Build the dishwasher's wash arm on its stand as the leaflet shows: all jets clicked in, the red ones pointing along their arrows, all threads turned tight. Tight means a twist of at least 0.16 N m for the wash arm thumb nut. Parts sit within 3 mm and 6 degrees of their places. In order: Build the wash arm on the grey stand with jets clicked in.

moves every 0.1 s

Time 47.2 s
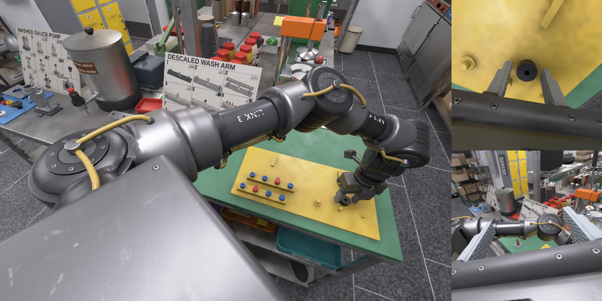C548 R550508281453510588586485548110e635516190 L600649329500600500600500496047e544554333 E550549

hold
hold
L499500500500500500460
L499500500500500500460
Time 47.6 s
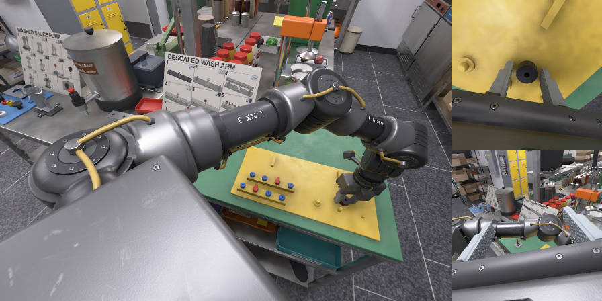C548 R550508281453510588586485548110e635516190 L600650329500600500600500496043e544555333 E550549

L500500500500500500460
L500500500500500500469
L500498500
L500490500
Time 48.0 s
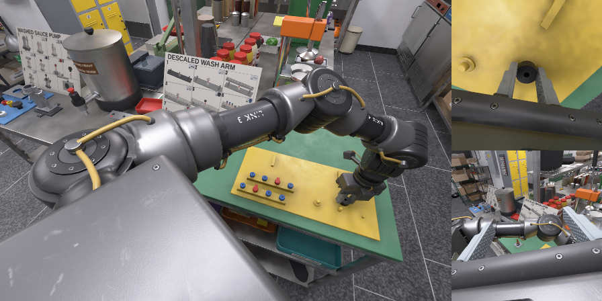C548 R550508281453510588586485548110e635516190 L600650329500600500600500495030e544555333 E550549

L499480500500499500500
L494467503499496500500
L486459508497492500500
L472463515494485500500
